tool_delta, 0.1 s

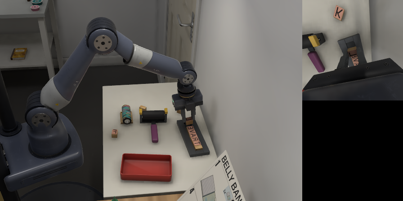R 164 943 1080, 13 99 3, 97 -13 20, 27. Base. Camera 1000, 1 62 78, 100 -1 0

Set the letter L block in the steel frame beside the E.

R500499504500500500489 B500500500
